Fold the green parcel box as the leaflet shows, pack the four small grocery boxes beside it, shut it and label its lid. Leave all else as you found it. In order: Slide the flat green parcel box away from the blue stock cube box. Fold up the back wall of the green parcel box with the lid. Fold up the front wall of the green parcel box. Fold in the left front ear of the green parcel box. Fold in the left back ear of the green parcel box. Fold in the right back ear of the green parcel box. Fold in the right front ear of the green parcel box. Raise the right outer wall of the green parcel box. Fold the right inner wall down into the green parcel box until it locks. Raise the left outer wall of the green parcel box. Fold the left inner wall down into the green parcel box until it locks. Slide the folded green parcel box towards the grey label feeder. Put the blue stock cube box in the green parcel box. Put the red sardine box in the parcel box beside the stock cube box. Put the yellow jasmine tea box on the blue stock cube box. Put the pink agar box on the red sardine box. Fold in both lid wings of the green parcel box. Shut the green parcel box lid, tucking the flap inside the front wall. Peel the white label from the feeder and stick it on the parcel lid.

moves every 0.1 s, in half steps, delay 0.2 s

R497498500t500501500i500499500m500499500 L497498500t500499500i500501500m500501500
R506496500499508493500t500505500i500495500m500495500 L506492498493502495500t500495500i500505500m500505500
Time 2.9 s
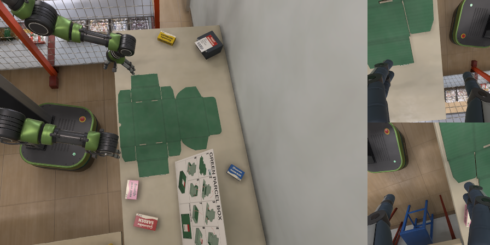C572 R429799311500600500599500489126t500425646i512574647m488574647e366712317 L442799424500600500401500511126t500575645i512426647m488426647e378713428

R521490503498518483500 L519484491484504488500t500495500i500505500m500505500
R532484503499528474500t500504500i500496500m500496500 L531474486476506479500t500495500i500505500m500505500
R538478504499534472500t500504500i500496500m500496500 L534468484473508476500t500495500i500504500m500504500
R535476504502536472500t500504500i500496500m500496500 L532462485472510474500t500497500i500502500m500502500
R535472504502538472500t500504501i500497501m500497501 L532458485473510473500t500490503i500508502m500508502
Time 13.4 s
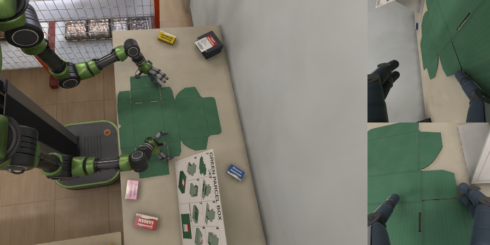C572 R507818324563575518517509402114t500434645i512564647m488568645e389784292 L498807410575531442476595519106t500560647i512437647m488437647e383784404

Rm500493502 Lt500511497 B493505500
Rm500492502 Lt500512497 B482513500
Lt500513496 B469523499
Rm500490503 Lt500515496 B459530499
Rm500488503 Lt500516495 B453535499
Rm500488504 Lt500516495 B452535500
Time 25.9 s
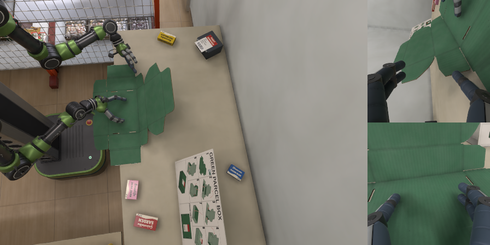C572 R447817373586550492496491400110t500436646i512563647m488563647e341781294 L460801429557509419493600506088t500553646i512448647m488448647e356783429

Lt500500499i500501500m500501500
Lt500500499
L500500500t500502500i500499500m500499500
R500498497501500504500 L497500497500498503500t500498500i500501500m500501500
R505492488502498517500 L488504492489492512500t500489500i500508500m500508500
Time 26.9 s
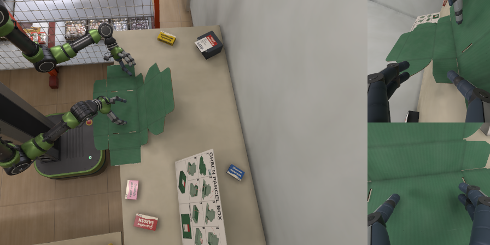C572 R449814368571571497504493400111t500435645i512564647m488564646e341782299 L456803427566508426475596488071t500544645i512456647m488456647e350783426

R519482473502492544500 L472510474473476530500t500501500i500502500m500502500
R516484475502494541500 L472512474473476530500
R509490484501496528500 L473510470474474528500
L474510467474474528500
R499498496 L472510463476472527500
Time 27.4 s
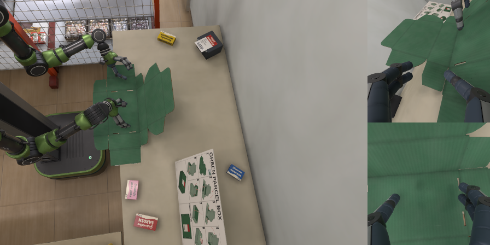C572 R452810363545589502511496401111t500435645i512564647m488564646e352784309 L450805422577510437459584464059t500538645i512462646m488462646e341784420

L472510463477472528500
L473510460477470528500
L475510460477470528500
L475510460476470527500
L474510459476470527500
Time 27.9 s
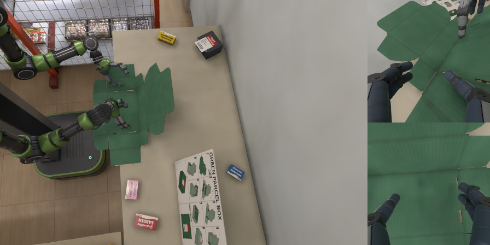C572 R452810363542591502512497401111t500435645i512564647m488564646e355784311 L445808414586518453454566441060t500539645i512462646m488462646e329783414

L474510456477470526500
L474510453477468526500
L476510452479466524500
L476510449479466524500
L476510446479466524500
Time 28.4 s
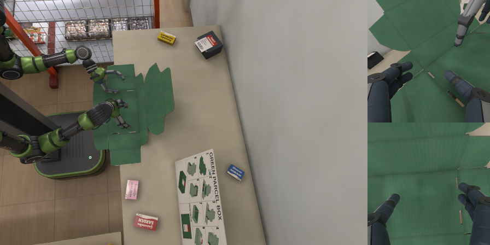C572 R452810363542591502512497401111t500435645i512564647m488564646e355784311 L440810406591529469459545421060t500539645i512462646m488462646e316780412

L475510445479466524500
L475510445480466523500
L476510446480464523500
L478510445480464523500
L479508449480468520500
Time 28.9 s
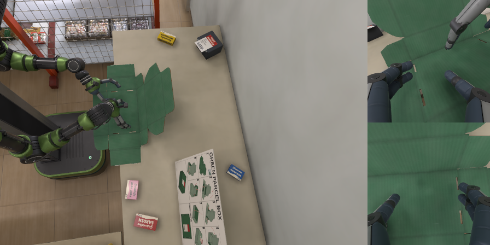C572 R452810363542591502512497401111t500435645i512564647m488564646e356784311 L436813395590542488475526407060t500539645i512462646m488462646e305776421

L485504465485480513500
hold
hold
hold
hold
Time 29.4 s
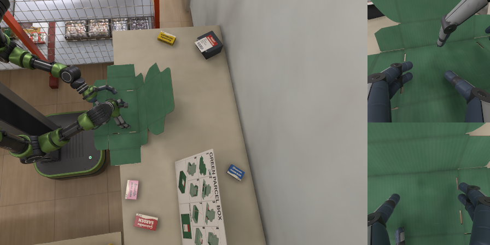C572 R452810363542591502512497401111t500435645i512564647m488564646e355784311 L433815387586551498490513401060t500539645i512462646m488462646e305776433

hold
hold
R497498500
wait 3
B498500500
B489500500
B473500500
B457500500
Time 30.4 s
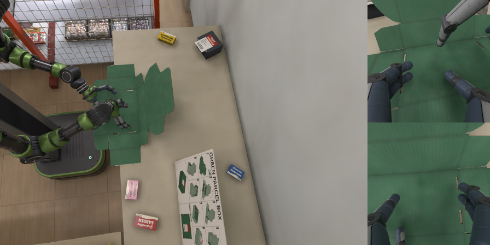C572 R452810363542591502512497401111t500435645i512564647m488564646e355784311 L433815387586551498489513401060t500539645i512462646m488462646e305776433

L487494498 B448500500
B446500500
B450500500
B462500500
B479500500
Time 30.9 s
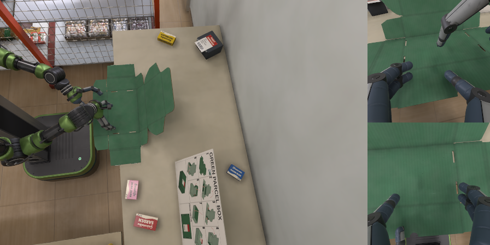C572 R430809360542591502512497401111t500435645i512564647m488564646e334784308 L411814384586551498489513401060t500539645i512462646m488462646e284775431

hold
hold
hold
hold
hold
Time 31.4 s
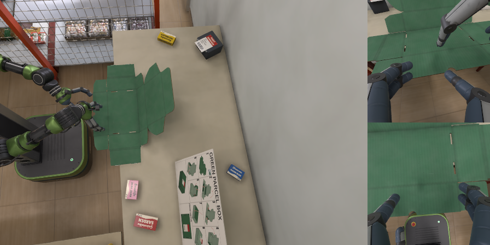C572 R421810359542591502511497401111t500435645i512564647m488564646e324784307 L401815383586551498489513401060t500539645i512462646m488462646e274776429

hold
hold
hold
hold
hold
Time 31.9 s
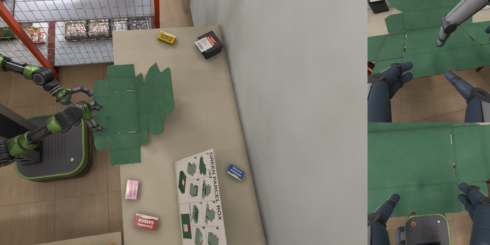C572 R421810359542591502512497401111t500435645i512564647m488564646e324784307 L401815383586551498489513401060t500539645i512462646m488462646e274776429

hold
hold
R539504508499500508500 L487516479490490501500
R578510516499502517500 L478534460480478504500
R603512523499502523500 L473548449474472504500
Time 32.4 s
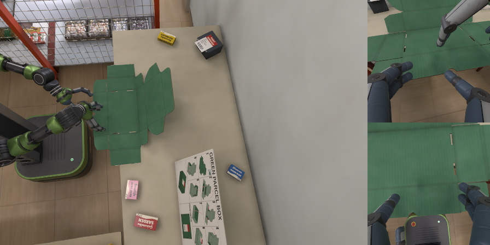C572 R421810359542591502512497401111t500435645i512564647m488564646e324784307 L401815383586551498489513401060t500539645i512462646m488462646e274776429

R599512522499502523500 L476546449474474504500
R595510520499502520500 L480546451476478503500
R598510520499502520500 L492554451480484502500
R598514520499502520500 L513560457487490501500
R580520518499500517500 L540550470
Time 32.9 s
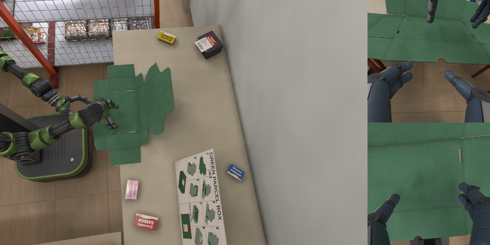C572 R439813363529596501511497401111t500435645i512564647m488564646e347781315 L397823375584554504506498400060t500539645i512462646m488462646e280776438

R553530512499500511500 L555530486
R525540504500500506500 L543512497
R508540501 L524500500
R499528499 L524488500
L531472502497498500500
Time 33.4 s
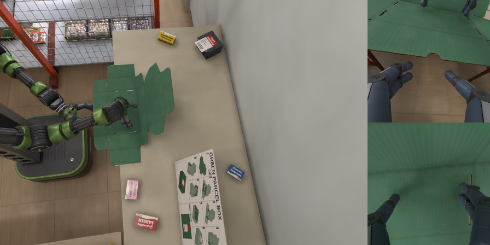C572 R455818366517598499510498401111t500435645i512564647m488564646e365773321 L405833369584554505511492401060t500539645i512462646m488462646e289780433

L528452502496494501500
Rm500499501 L517436501494490502500
L513424499496486504500
Rt500499501 L518420500498484504500
R496518498 L531422502505486506500
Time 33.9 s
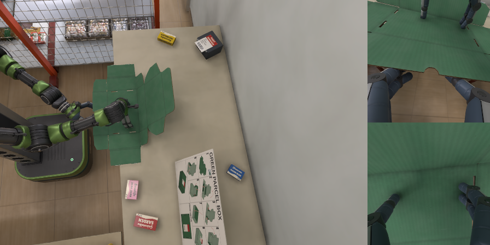C572 R455820366518598500510498401112t500435645i512564647m488565646e366773321 L409826369583555506513490401060t500539645i512462646m488462646e290781430

L542430503509490508500
Rm500498501 L555440505513498512500
L568452507513504512500t500501501i500501500
L579468508511512512500
L582486508508514512500
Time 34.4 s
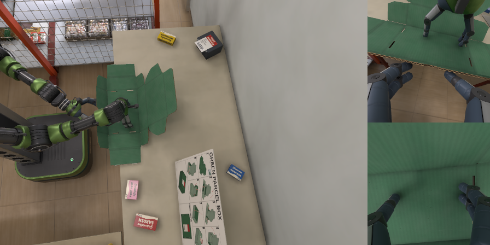C572 R455819366518598500510498401112t500435646i512564647m488565646e366773321 L415812370579559515522495403059t500538645i512462647m488462646e296782426

L580506509502514514500
Rm500498502 L572516509499510514500
Rt500499500 L549516507
Rt500499499 L525510504500502506500t500501500
Lt500501500
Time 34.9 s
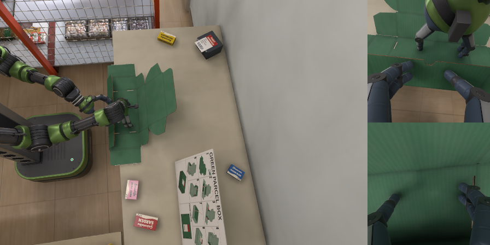C572 R455820366518598500510498401112t500435646i512564647m488565646e366773321 L431809372574566511513502401059t500538646i512462647m488462646e309784417

Rm500498501
hold
hold
Rt500498500
Rm500497500
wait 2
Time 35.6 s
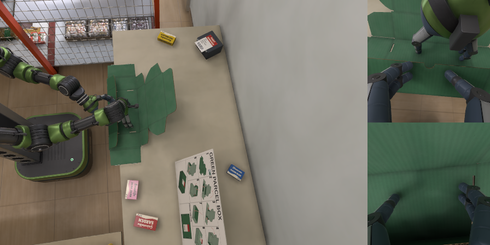C572 R455820366518598499510497401112t500435645i512564647m488565647e366773321 L434810372573568510512502401060t500539646i512462647m488462646e312784416

hold
L465498499501494492500t500503500i500497500m500497500
L429492499500488484500t500505500i500496500m500496500
Rt500499500 L398502502497484481500t500508499i500494500m500495500
L394516513491484484500i500496500
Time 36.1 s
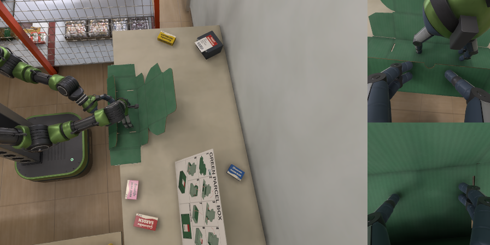C572 R455820366518598500510498401112t500434645i512564647m488564646e366773321 L432809372574566511514501401062t500540646i512461647m488461646e311784416

L412522549492494497500t500508499i500494500m500494500
L437516585494502511500t500505500
Rm500497502 L460506615499510523500t500504501i500494500m500494500
L473502623501514528500t500501501
Rt500499500 L477500622501514531500t500503500i500494500m500494500
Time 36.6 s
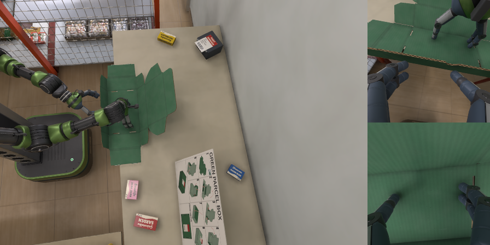C572 R455820366518598500510498401112t500435645i512564647m488564646e366773321 L414811381576564513519497402080t500551645i512454647m488454646e291781426

L482502618501512534500t500503500
L489506608499508538500t500505500i500494500m500494500
L498512600497506542500i500496500
L503516591496502544500t500506500i500494500m500494500
L506518588497500545500t500504500i500496500m500496500
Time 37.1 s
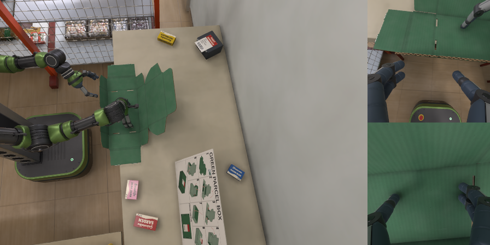C572 R455820366518598500510498401112t500435645i512564647m488564647e366773321 L409812406560580506511499401092t500555645i512446647m488446647e288781416

L506520585497500545500t500506500i500494500m500494500
L508520584497500545500t500504500
L508520581496500546500t500505500i500495500m500495500
L510516577497498545500
L522508555498498531500
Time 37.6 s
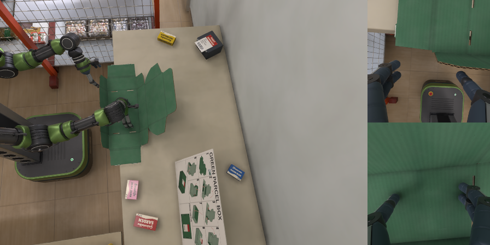C572 R455820366518598500510498401112t500435645i512564647m488564647e366773321 L409817425531595502510499400107t500563646i512439647m488439647e308784416

L538498531
Rm500496501 L549488510501500504500
L552480502
L553478496
L553478490500500500500
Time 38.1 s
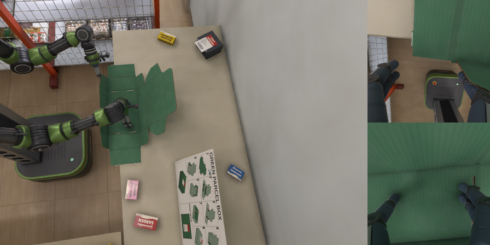C572 R455820366518598500510498401112t500435645i512564647m488564647e366773321 L415817434514599501510500401112t500565645i512436647m488436647e326783422

L551480482
L547480474
L542482466
L536482460
L530488452
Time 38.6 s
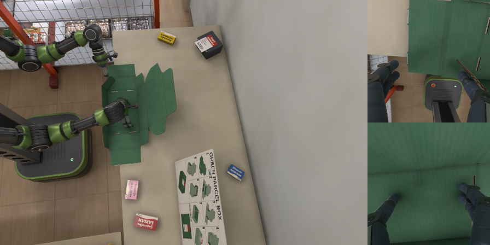C572 R455820366518598500510498401112t500435645i512564647m488564646e366773321 L426813431514599501510500401111t500565646i512436647m488436647e336780424

L524490449
L513494446
L506496444
Rm500495501 L495498443t500502500
L488500444t500502499
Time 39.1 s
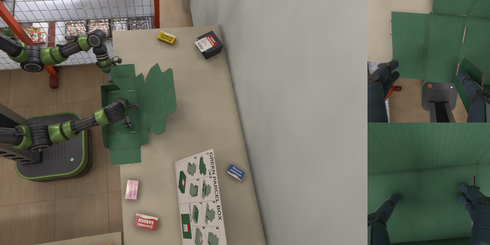C572 R455820366518598500510498401112t500435645i512564647m488564646e366773321 L432811421514599502510500401111t500564646i512436647m488436647e341779422

L479504446
L472508450t500502499
L464512457
Rm500495502 L463516464
L472512477
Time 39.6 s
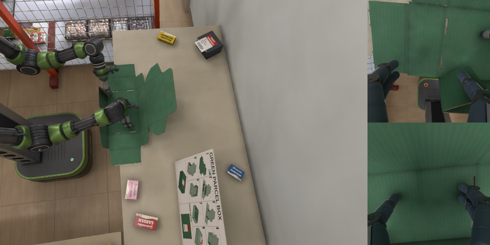C572 R455820366518598500510498401112t500435645i512564647m488564646e366773321 L428811409514599501510500401112t500565645i512436647m488436647e337780419

hold
hold
hold
hold
L516486515
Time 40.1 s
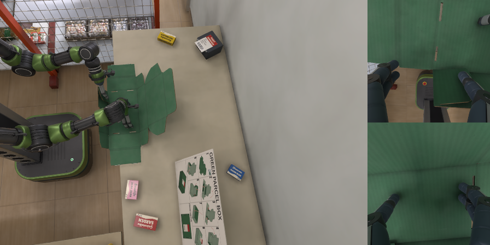C572 R455820366518598500510498401112t500435645i512564647m488564646e366773321 L424813405514599501510500401112t500566645i512436647m488436647e331782418

L529468530
L534440539t500500501
L531420542t500499501
L538414546
Rm500495502 L552424553501500499500t500499500
L576454561500500497500
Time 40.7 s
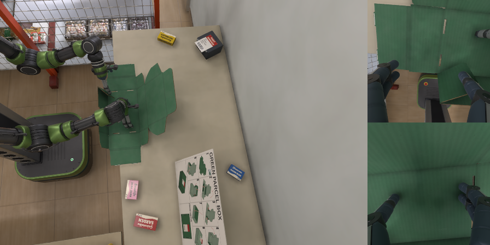C572 R455820366518598500510498401112t500435645i512564647m488564646e366773321 L429805411514599501510500401113t500566646i512436647m488436647e339780419

L594480567502500496500
L606498572500500494500
L609504572
L609506572500500494500
L609506569502500493500
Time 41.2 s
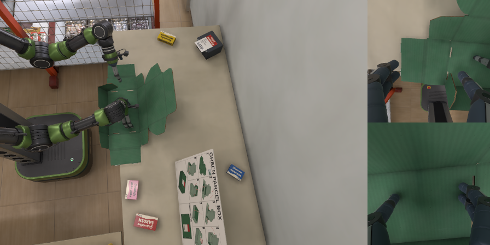C572 R455820366518598500510498401112t500435645i512564647m488564647e366773321 L445795424516599501510500401112t500565646i512436647m488436647e355772425

L605512564502500493500
L597522558
L574548538502500496500
L551572516
L531592499
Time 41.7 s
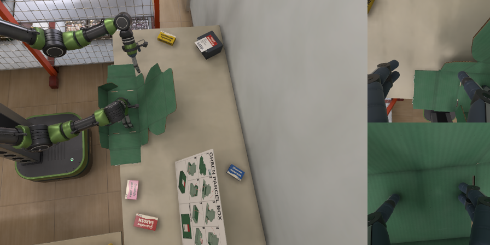C572 R455820366518598500510498401112t500435645i512564647m488564647e366773321 L468798439519598501510500400112t500565646i512436647m488436647e373758433

L519592491
L492564491
L468526494
L448494495500500500500
L442480498
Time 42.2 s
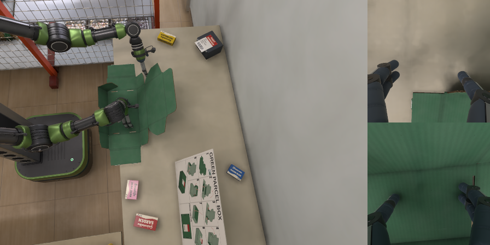C572 R455820366518598500510498401112t500435645i512564647m488564647e366773321 L475814440520598502510500400112t500565646i512436647m488436647e379752435

L441478491
L444480485
Rm500494501 L446482476500500497500
L450484467500500494500
L453488459501500492500
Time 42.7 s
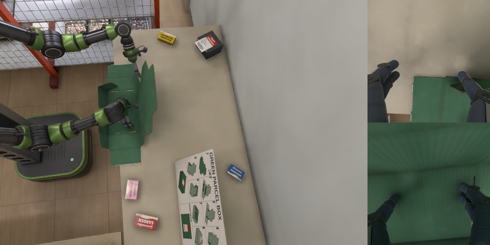C572 R455820366518598500510498401112t500435645i512564647m488564647e366773321 L464811439520598502510500401111t500565646i512436647m488436647e368763432

L460490452501500492500
L469494447501500492500
L476496443501500492500t500501499
Rt500500501 L487498440
L498498438500500494500
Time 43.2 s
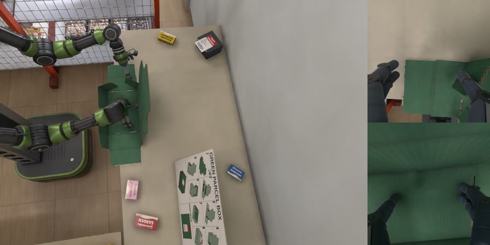C572 R455820366518598500510498401112t500435645i512564647m488564646e366773321 L455809430526597503510500401111t500565646i512436647m488436647e356772427

L511500440
L522502443t500502500
L531508448
L538512453
Rt500500499m500494502 L542520460t500502500
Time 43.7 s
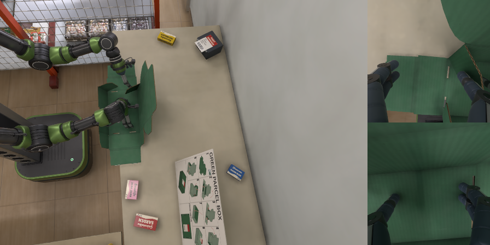C572 R455820366518598500510498401112t500435646i512564647m488564646e366773321 L455808418529596503511500401111t500564645i512436647m488436647e353774422

L543522467
L531518481
hold
hold
hold
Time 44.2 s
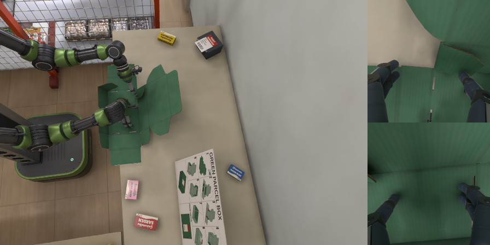C572 R455820366518598500510498401112t500435645i512564647m488564646e366773321 L463812410529596503510500401113t500566645i512436647m488436647e360770420

L485486513t500503500i500497500m500496500
R495512497 L472470525t500505500i500495500m500495500
R495480494t500500501 L464454535t500506500i500494500m500495500
R495444488m500494502 L465442536t500506499i500496500m500496500
R498408480 L474424537t500506499i500496500m500495500
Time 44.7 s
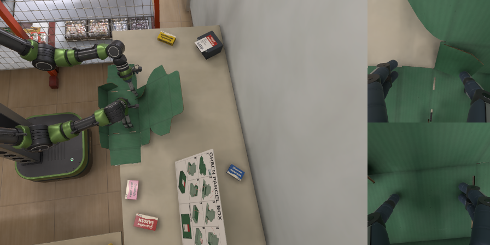C572 R455820366518598499510498401112t500435645i512564647m488564646e366773321 L462810411529596503510500401119t500569645i512433647m488433647e358771420

R498394467501500499500m500503499 L477414531501498501500t500504500i500496500m500496500
R498412443501500499500m500505499 L468434507498486504500t500501501
R499434421501500499500 L453466475494472508500t500498501i500499500
R502456402501500499500m500503499 L441494448491460508500
R502466394 L439502437490456509500
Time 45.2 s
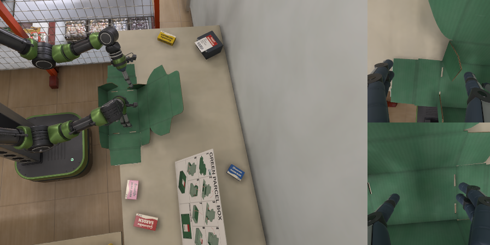C572 R455804361518598500510498401111t500435646i512564647m488561647e367773320 L456796418529596503512500401126t500577645i512426647m488426646e357772423

R501472390502500496500 L436502434490456509500
R501476390 L437502432490456509500
R501476390 L437502432490456509500
R502476397501500499500 L438502430490456509500
R500482428 L439500428490456509500
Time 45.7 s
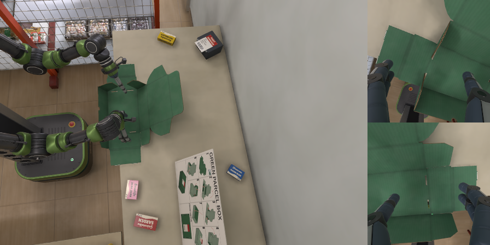C572 R456796339520598502510499401112t500435646i512564647m488564647e367774312 L443795406521598504542495410126t500575646i512426647m488426647e345777417

L441502427490456509500
L446506427490456509500
L452514431490456509500
L461532435492456509500
L474554440494458508500
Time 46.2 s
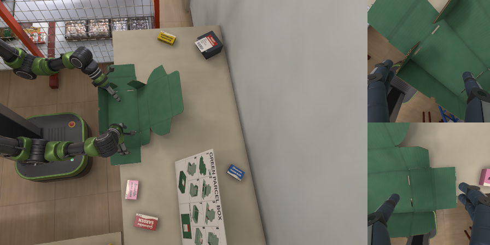C572 R456793325521598503510500401112t500435646i512564647m488564647e367774307 L431796390513599502570492429126t500575646i512426647m488426647e334781413

L486584457495468507500
L494604476
L498598491499492501500
L499582499
R497498500 L500564500
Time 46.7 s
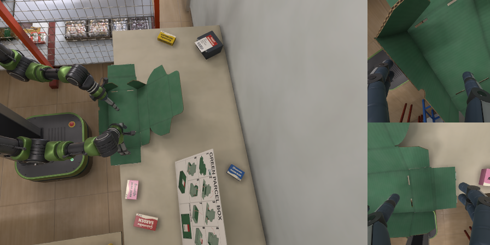C572 R456793325520598502510500401112t500435646i512564647m488564647e367773307 L425809379507600501587494450126t500575646i512426647m488426647e328782411

L499554501
L497538500
hold
Li500501500
L499512501
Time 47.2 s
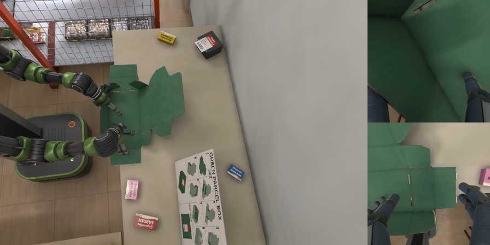C572 R456793325521598502510500401112t500435646i512564647m488564647e367773307 L426822378508600500587493452126t500576645i512425646m488426647e325783412

Lt500497501
R500500500 Lt500496502
hold
R519502491 Lt500496502
R553506475500502500500
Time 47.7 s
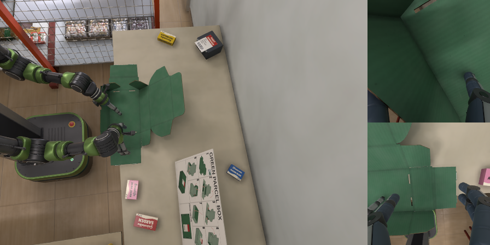C572 R456793325521598502510500401112t500435646i512564647m488564647e368773307 L426822378510599499587491452126t500577645i512426646m488426647e323783413

R583508458 Lt500495502
R601510451
R604510448499502499500
R604510448 Lt500495502
R598518453500504497500
